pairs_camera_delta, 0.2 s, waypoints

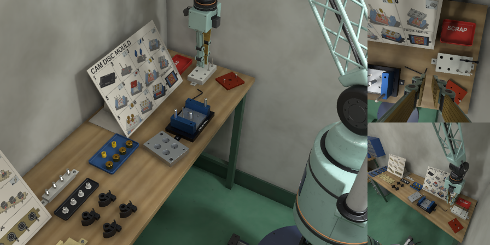R 77 -258 1708, -1 75 66, 50 -57 65, 18. Camera 1122, 1 -73 -68

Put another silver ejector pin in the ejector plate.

position x=+20 y=-26 z=+60 rotation rx=+1.3 ry=+0.2 rz=-0.1
